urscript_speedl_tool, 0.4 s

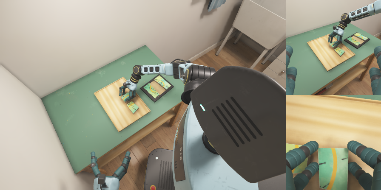R -133 999 558, -48 75 -47, -70 -1 71, 40, tips 19 -29 131, 19 28 131, -19 31 131, -19 -31 131. L -126 659 101, 0 34 94, 100 0 0, 112, tips 19 66 131, 19 -66 131, -19 -66 131, -19 66 131. Base. Camera 1047, -1 87 50, 100 1 0

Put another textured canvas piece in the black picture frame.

speedl(in_tool([0.008, -0.018, -0.048, 0.25, 0.01, -0.26]), a=5) # right
rq_move(158) # right
set_thumb([0.000, 0.000, 0.000]) # right
set_index([0.000, 0.000, 0.000]) # right
set_middle([0.000, -0.003, 0.000]) # right
set_ring([0.000, 0.002, 0.000]) # right
speedl(in_tool([0.000, 0.000, 0.000, 0.00, 0.00, 0.00]), a=5) # left
rq_move(0) # left
set_thumb([0.000, 0.000, 0.000]) # left
set_index([0.000, 0.000, 0.000]) # left
set_middle([0.000, 0.000, 0.000]) # left
set_ring([0.000, 0.000, 0.000]) # left
set_base([0.000, 0.000, 0.000])
